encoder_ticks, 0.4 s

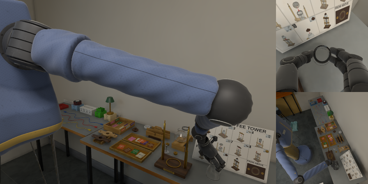R joints 68 60 -99 91 -37 -35 -140, 849 -548 91, 50 -20 -84, -37 -93 0, 43, tips 0 -34 177, 15 32 179, -15 32 179. Torso joints 902. Base. Camera -112 -856 735, 70 67 -25, 70 -71 2
2823,2733,923,3078,1627,1653,458,43,0,-34,177,15,32,179,-15,32,179,902,0,0,2048

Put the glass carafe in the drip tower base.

2823,2733,923,3078,1627,1653,458,26,0,-20,173,15,21,176,-15,21,176,902,0,0,2048
